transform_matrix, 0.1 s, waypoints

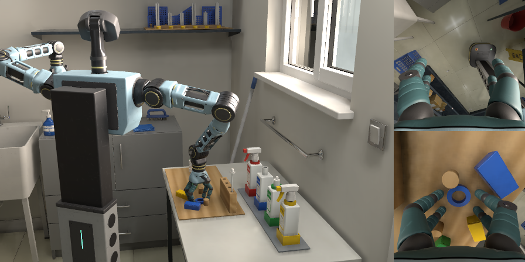R 215 -360 23, -1 0 -100, -73 69 0, 54, tips 19 -35 131, 19 35 131, -19 35 131, -19 -35 131. L 341 410 436, 0 0 -100, 0 -100 0, 112, tips 19 66 131, 19 -66 131, -19 -66 131, -19 66 131. Base. Camera -1424 -888 840, 91 30 -28, 31 -95 0
right matrix: -0.686 -0.727 -0.006 0.215 -0.727 0.686 -0.001 -0.360 0.005 0.003 -1.000 0.023; gripper: 0.054; thumb: 0.019 -0.035 0.131; index: 0.019 0.035 0.131; middle: -0.019 0.035 0.131; ring: -0.019 -0.035 0.131
left matrix: 1.000 0.000 -0.002 0.341 0.000 -1.000 -0.001 0.410 -0.002 0.001 -1.000 0.436; gripper: 0.112; thumb: 0.019 0.066 0.131; index: 0.019 -0.066 0.131; middle: -0.019 -0.066 0.131; ring: -0.019 0.066 0.131
base: 0.000 0.000 0.000

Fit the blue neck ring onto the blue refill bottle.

right matrix: -0.692 -0.722 -0.005 0.215 -0.722 0.692 -0.002 -0.360 0.005 0.003 -1.000 0.023; gripper: 0.035; thumb: 0.019 -0.023 0.131; index: 0.019 0.023 0.131; middle: -0.019 0.023 0.131; ring: -0.019 -0.023 0.131
left matrix: 1.000 0.000 -0.001 0.341 0.000 -1.000 -0.001 0.410 -0.001 0.001 -1.000 0.436
